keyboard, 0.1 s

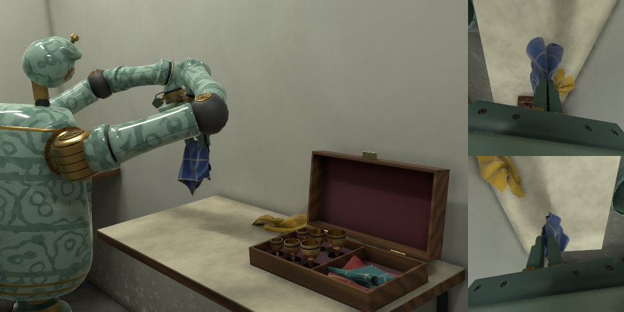R -113 306 1637, 3 97 23, -78 16 -61, 9. L -160 305 1698, 22 97 -4, 78 -15 60, 2. Base. Camera 586, -2 21 98, 100 8 0

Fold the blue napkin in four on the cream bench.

R> r4 s4 x4 L> r4 s3 z15
